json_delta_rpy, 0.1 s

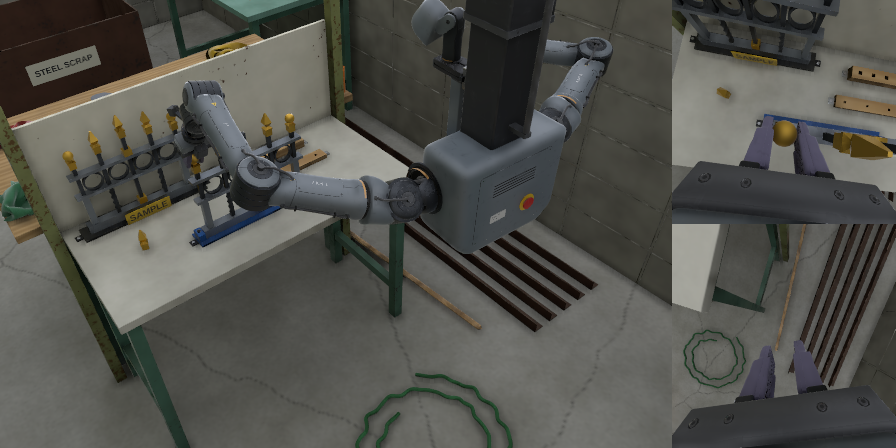R 460 -348 135, 22 14 -97, 54 -84 0, 27. L 563 554 283, 46 3 -89, 6 -100 0, 29. Base. Camera -856 937 1260, 65 -38 -66, -54 -84 -5

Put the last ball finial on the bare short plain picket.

{"left": {"position": {"x": 0.1, "y": 0.0, "z": -0.4}, "grip": 0.47}}
